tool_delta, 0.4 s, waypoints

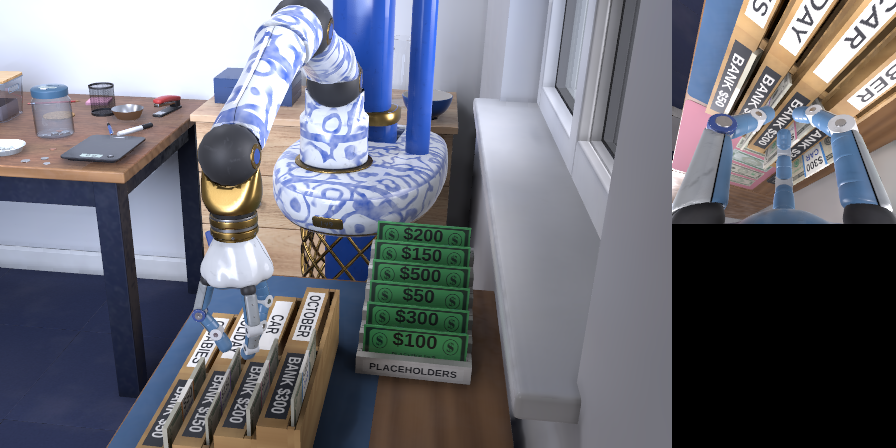R -117 526 832, 3 100 -8, 100 -3 -5, 25, tips 0 -21 147, 17 10 146, -17 10 146. Base. Camera 650, 0 39 92, 100 -1 0

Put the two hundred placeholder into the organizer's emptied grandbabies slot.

R595577457499504450501t500500500i500500500m500500500
